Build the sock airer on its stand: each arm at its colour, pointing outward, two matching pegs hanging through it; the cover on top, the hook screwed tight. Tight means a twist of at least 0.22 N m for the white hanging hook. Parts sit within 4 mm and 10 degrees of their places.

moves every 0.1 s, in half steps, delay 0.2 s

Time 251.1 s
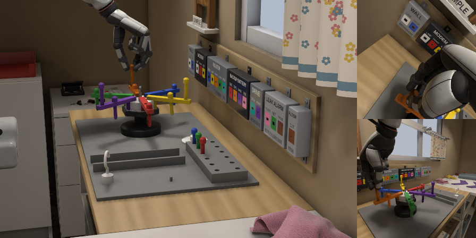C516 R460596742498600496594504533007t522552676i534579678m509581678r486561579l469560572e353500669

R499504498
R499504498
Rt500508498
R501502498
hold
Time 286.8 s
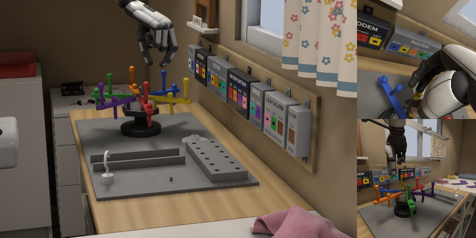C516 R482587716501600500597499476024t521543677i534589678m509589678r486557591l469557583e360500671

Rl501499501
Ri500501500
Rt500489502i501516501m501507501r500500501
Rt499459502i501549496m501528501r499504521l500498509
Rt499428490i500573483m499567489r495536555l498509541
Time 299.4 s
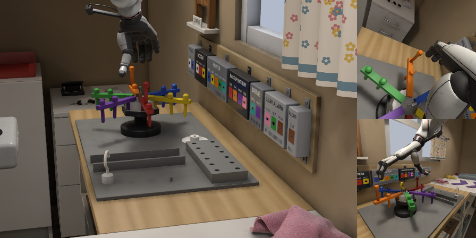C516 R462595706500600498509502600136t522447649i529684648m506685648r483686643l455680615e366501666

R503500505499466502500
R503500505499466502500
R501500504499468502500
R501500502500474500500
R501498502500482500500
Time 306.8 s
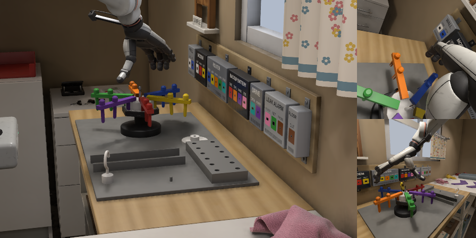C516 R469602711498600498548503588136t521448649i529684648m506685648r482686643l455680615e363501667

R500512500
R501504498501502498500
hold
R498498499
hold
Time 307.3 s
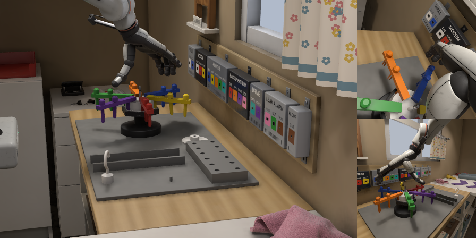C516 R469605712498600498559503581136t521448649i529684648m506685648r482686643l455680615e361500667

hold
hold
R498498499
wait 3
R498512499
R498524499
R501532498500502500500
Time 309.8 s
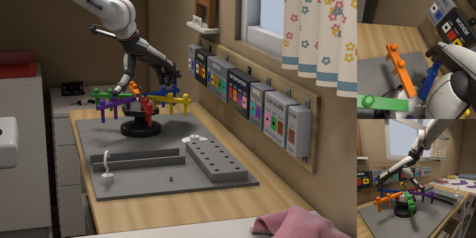C516 R469612712497600496560505580136t521447649i529684648m506685648r482686643l455680615e364501668

R498464499t501500500r500504497
R500464500500500500500
R500474500
hold
hold
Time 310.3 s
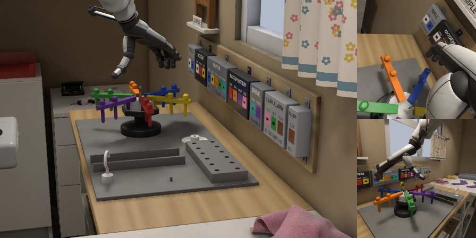C516 R469598712497600498559503580136t521447649i529684648m506685648r482686643l455680615e359500667

hold
Ri500499502
Rt501507508i500492511m500495506r500498502l501500501
Rt504517516i500481520m500485516r500490511l501496506
Rt501528521i501473523m500473524r500478520l502487515
Rt500529518i501475518m500469522r501465525l503476524
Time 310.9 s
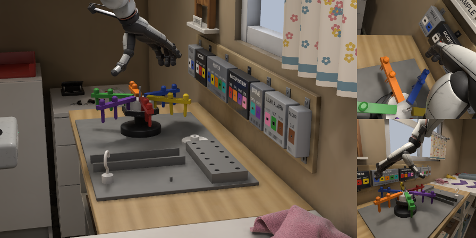C516 R469597712497600497559504580136t521449651i529683651m506684649r482686643l455680615e359500667

Rt501519510i500485509m500481513r500476517l503474522
Rt501510505i500490505m500489506r500490508l502484512
Rt499504501r500496504l501493505
hold
hold
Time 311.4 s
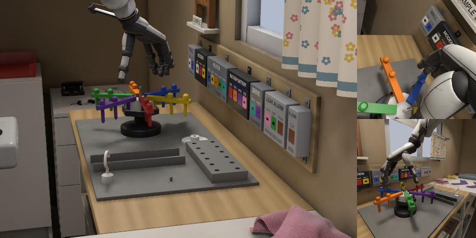C516 R469597712497600497559504580136t524482675i530653675m506652677r482653670l460647646e359500667

hold
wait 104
R501488496t500507501i500494501m500498500r500498500l500499501
R506478493t500514501i500488501m500492500r500493500l500495503
R511472489t500517501i500485501m500487500r500488500l500492504
R519474483t499515500i500487500m500487500r500489500l500491505
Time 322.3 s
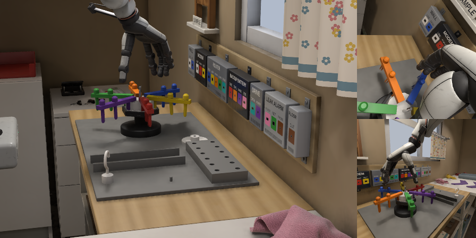C516 R469596712497600497559504580136t522486675i530647677m506649678r482650673l460647646e359500667

R530474475t499514500i500488500m500488500r500489500l500492504
R537476471t499514500i500488500m500488500r500489500
R541478466501500498500t500515500i500487500m500488500r500489500l501494503
R543482464t500513500i500488500m500488500r500489500l501492503
R546486463502500499500t500511500i500488500m500488500r500488500l501490503
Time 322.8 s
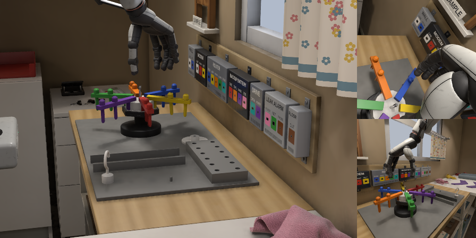C516 R476589707497600498559504580096t521510676i530625678m506630678r482632673l460635652e363500666

R545490465t500508500i500488500m500488500r500488500l500488501
R546492463t500507500i500488500m500488500r500488500l500490500
R546492463t500507500i500488500m500488500r500488500
R546496463501500498500t500507500i500495500m500488500r500488500l499493499
R543498464t500506500i500496500m500495500r500489500l500490500
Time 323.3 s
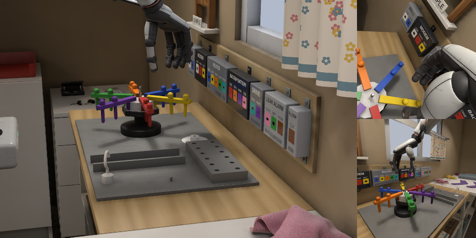C516 R489586698498600499559502581060t521527676i530606678m506611678r483614673l462617656e373503665

R546500463501500498500t500501500m500495500r500494500l500489500
R546504463t500501500r500497500l500496500
R543508464501500498500i500499500m500499500l500495500
R541512466t501505499i500497499m500499499
R535516470t500499500i499500500m499500500
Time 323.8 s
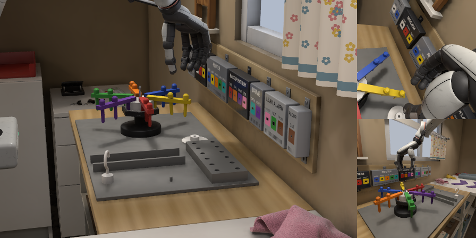C516 R502586688498600500559501581044t521533676i530598678m506599678r483600673l461605655e385507663

R527522478501500498500t500502500i500499500m500499500
R517524484t500499501i500502501
R509526490t500502500i500499500m501500500
R503532497t500499500i500501500m500500501
R498542499
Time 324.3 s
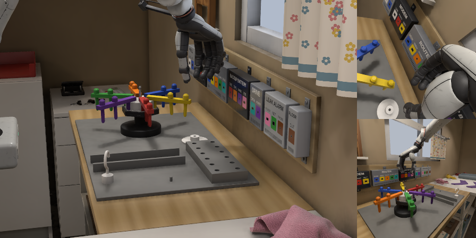C516 R511592681499600500559501581041t521535676i530597678m506598678r483599673l461602655e394512660

R498552501t500499500
R498554501
R498556499m500500499
R498556499
R496558499
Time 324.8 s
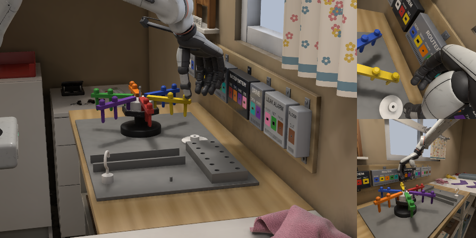C516 R511604680499600500559501581042t521535676i530598678m506598678r483599673l461602655e397514660

R498556499
R498554499
R498552499
R496546499
R498536499
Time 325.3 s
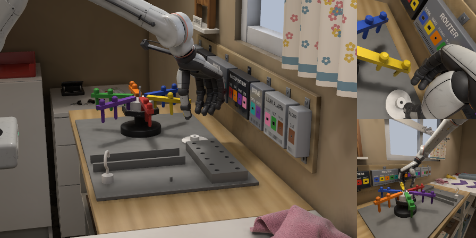C516 R511620680499600500559500581042t521535676i530598678m506598678r483599673l461602655e401517659

R498520501
hold
hold
hold
R497514497501500498500
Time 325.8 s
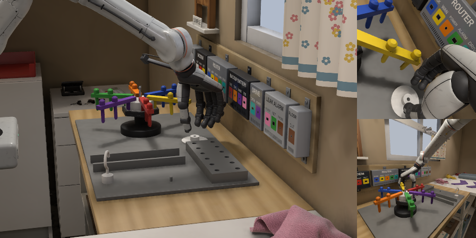C516 R511628681499600500559500581042t521535676i530598678m506598678r483599673l461602655e404519659

R495528495
R497534495
R499528498
R498516499
R498504499
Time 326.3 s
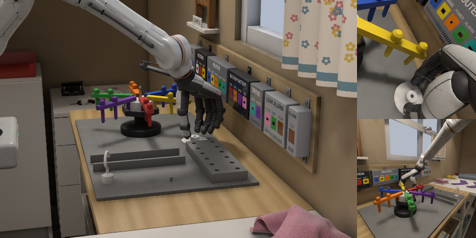C516 R511634680500600500559500581042t521535676i530598678m506598678r483599673l461602655e405520659

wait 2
Rt500502500i500497500m500498500r500497500l500497500
Rt500504500i500495500m500496500r500495500l500495500
Rr500495500
Rt500504500i500495500m500496500r500495500l500495500
Rt500503500i500495500m500496500r500495500l500495500
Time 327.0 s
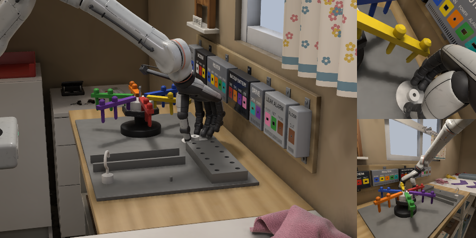C516 R511636680500600500559500581038t521536676i530596678m506596678r483597673l461600655e406521658

Rt500503500i500495500m500496500r500495500l500495500
Rt500503500i500495500m500496500r500494500l500494500
Rt500504500i500495500m500496500r500495500l500494500
Ri500495500m500496500r500494500l500494500
Rt500504500i500495500m500496500r500494500l500494500
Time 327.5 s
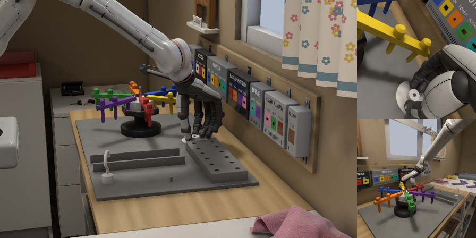C516 R511636680500600500559500581027t521541676i530588678m506590678r483589673l461592655e406521658

Rt500504500i500494500m500496500r500494500l500494500
Rt500499500i500500499m500496500r500494500l500494500
Rt500502499i500498499m500501500r500498500l500498500
Rt500507498i500497498m500500499
Rt501511497i500495499
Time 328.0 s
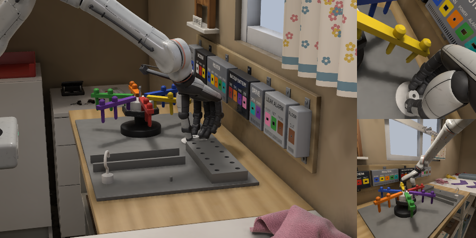C516 R511636680500600500559500581019t521543677i530583679m506585678r483580673l460582655e406521659

Rt501508498i500496499
Rm500498499
Rt501506499i499495499
hold
Rt501507499
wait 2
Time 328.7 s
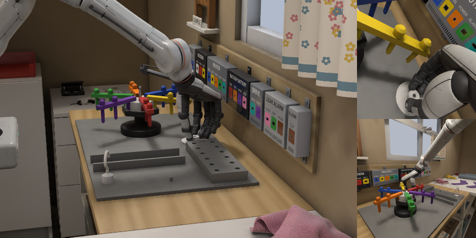C516 R511636680500600500559500581018t521545676i530583678m506586677r483579673l460582655e406521658

Rt501508498
Ri500495498
R498494499
R498470499
R498440499t501509498i500494499m500497500r500499500l501499500
R498412499i500493498
R498400499500498500500t501510497
R500394500i499492498m500496499r500499500l500499500
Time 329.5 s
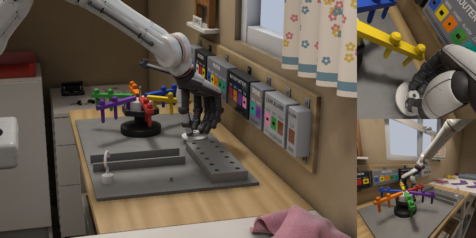C516 R511629680500600500559500581018t521545676i530583678m506586677r483579673l461582655e404519659

R498400501t501511497i499493498
R488418507
R475434516
R450446530
R430448543
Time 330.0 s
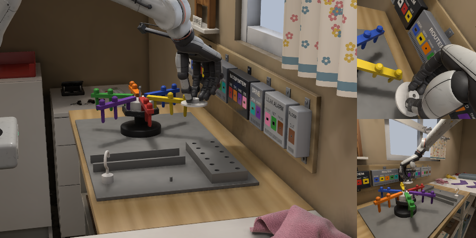C516 R510604680501600500558499581017t521546676i530582679m505585678r483578673l461580655e395513660

R418456550
R413466552
R408478553
R408486553
R413496552
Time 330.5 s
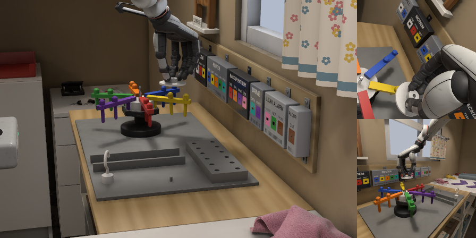C516 R492592691501600500558499581017t521546676i530582679m505585678r483578673l461580655e376504664

R420508548
R441522533
R466528518
R485522508
R493508504
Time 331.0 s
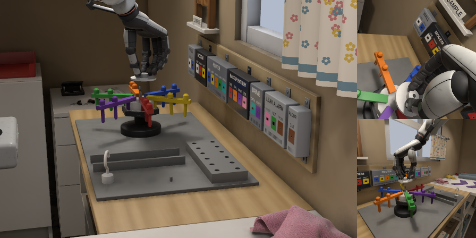C516 R470593704501600500558499581017t521546676i530582679m505585678r483578673l461580655e356500665

R498500499m500496498
hold
hold
hold
R497502497504500499500
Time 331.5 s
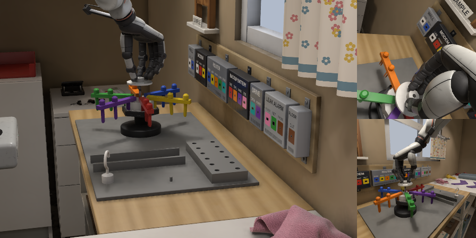C516 R468596706500600500558500581017t521545676i530582679m505585678r483578673l461580655e356500665

R497506497509500496500
R499506498
R499504498504500499500
R498506499
R498506499
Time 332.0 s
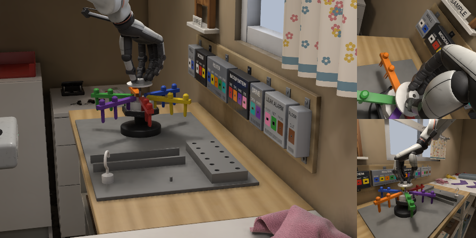C516 R468597706502600504558495581017t521545676i530582679m505585678r483578673l461580655e355500665

R498504499
R499504498
R499506498
R500504500
R500502500
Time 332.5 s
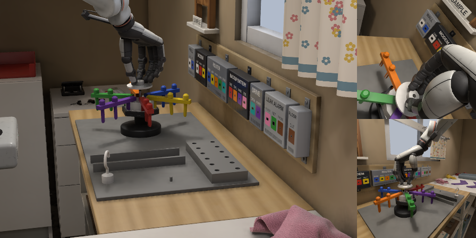C516 R468598706502600505558495581017t521545676i530582679m505585678r483578673l461580655e356500665

hold
hold
R498506499
R498516499
R499520498
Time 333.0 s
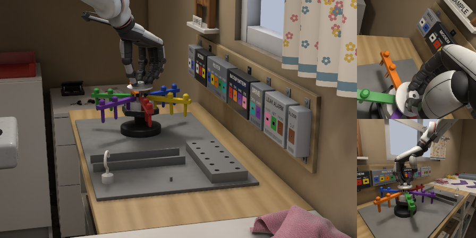C516 R468599706502600505558495581017t521545676i530582679m505585678r483578673l461580655e356500665

R499520498
R498514499
R498510499
R498504499
hold
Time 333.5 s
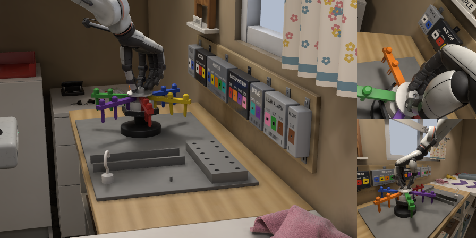C516 R468604706501600505558495581017t521545676i530582679m505585678r483578673l461580655e358500665

hold
Rt501508498i500494498
Rt500503500i500498500m500499500
Rt500499500i500501500m500501500r500501500l500501500
Rt500499500i500502500m500502500r500502500l500502500
Rt500498500i500502500m500502500r500503500l500503500
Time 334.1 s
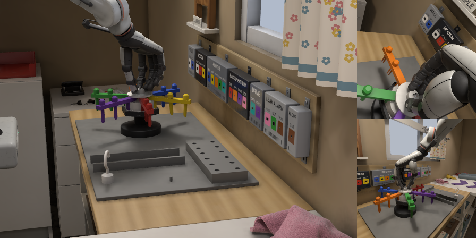C516 R468605706502600505558495581018t521545677i530583679m505585678r483578673l461580655e358500665

Rt500498500i500503500m500503500r500503500l500503500
Rt500495500i500507500m500505500r500507500l500507500
Rt500490500i500513500m500510500r500515500l499515500
Ri500512500m500510500r500513499l500512500
Rt500495500i500508499r500512500l501512500
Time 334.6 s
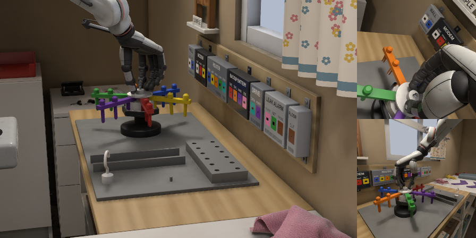C516 R468605706502600505558495581028t521540677i530588679m505590678r483584673l461586655e358500665

Rr500507500l501507500
hold
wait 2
R499496498
R499492498m501500500
R500486500
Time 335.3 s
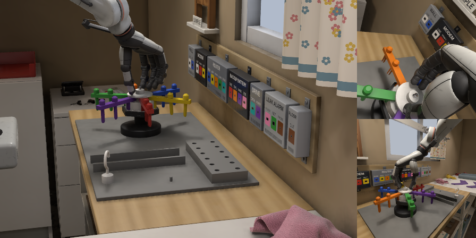C516 R468605706502600505558495581044t521534677i530599678m505599678r483600673l461602655e358500665

R500472500
R499460496
R497458482500504500500
R495468467500506500500
R489478441499510502500
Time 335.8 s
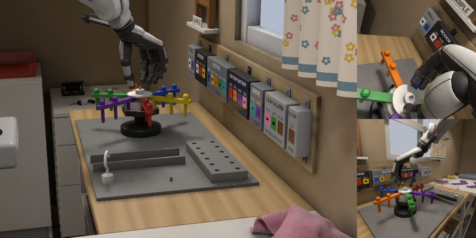C516 R468599705502600506558495581044t521534677i530599678m506599678r483600673l461602655e356500665

R488486416498514501500
R486492403498518501500
R485498398498518501500
R483504396497518503500
R485506396497518503500
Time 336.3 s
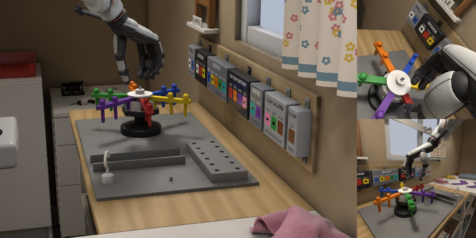C516 R466594688502600505567495574044t521534677i530599678m506599678r483600673l461602655e349499665

R485510396497518503500
R485510396497518503500
R485512396495518503500
R485514398496516501500
R485518398496516501500
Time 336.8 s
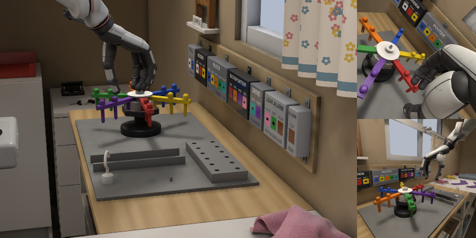C516 R462595660501600504579496562044t521534677i530599678m506599678r483600673l461602655e346499665

R485520396497518503500
R487520397497518503500
R487522397496518501500
R487524399496518501500
R486526401496518501500
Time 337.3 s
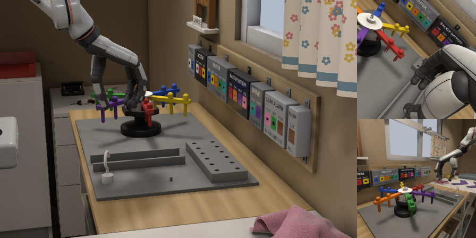C516 R458600633501600503588498548044t521534677i530599678m506599678r483600673l461602655e351499663

R487532405496516501500
R486538409495516503500
R490540431496512501500
R494538455498508501500
R496526478498504501500
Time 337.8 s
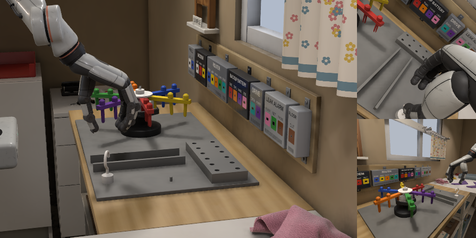C516 R455608606500600501594499534044t521534677i530599678m506599678r483600673l461602655e358500655

hold
hold
hold
hold
hold
